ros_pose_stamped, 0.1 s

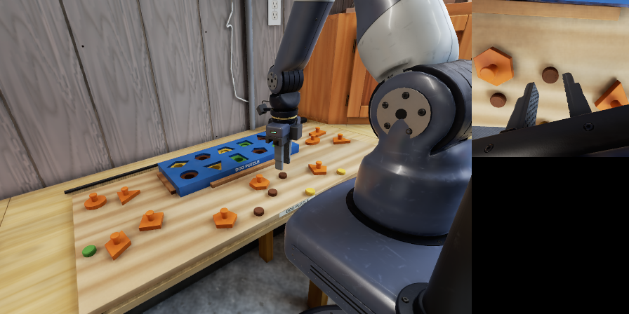R 371 -28 66, 0 0 -100, 35 -94 0, 33. Base. Camera -75 392 372, 78 -47 -42, -54 -84 -6
pose: {position: {x: 0.3710, y: -0.0283, z: 0.0656}, orientation: {x: -0.984, y: -0.178, z: -0.001, w: 0.001}}
gripper: {position: 0.0332}
base: {forward: 0.0000, left: 0.0000, turn_left: 0.000}

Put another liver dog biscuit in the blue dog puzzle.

pose: {position: {x: 0.3704, y: -0.0285, z: 0.0603}, orientation: {x: -0.984, y: -0.178, z: -0.001, w: 0.001}}
base: {forward: 0.0002, left: -0.0001, turn_left: 0.000}
